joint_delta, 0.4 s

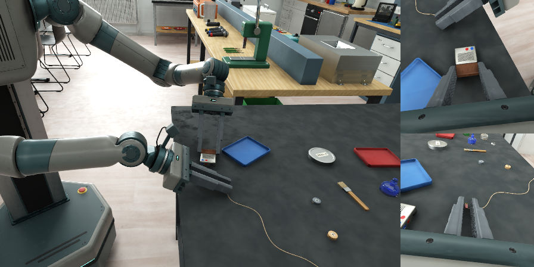R joints 57 -16 -68 51 -152 28 20, 748 375 17, 56 70 -43, 78 -63 0, 15. L joints 13 51 4 101 -102 78 -35, 607 443 19, 47 -47 -74, -70 -72 1, 45. Torso joints 664. Camera 1070 -22 498, -62 57 -54, 65 76 5

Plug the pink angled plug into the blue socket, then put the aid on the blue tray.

R500499500500499502501495 L500500500500500500500490
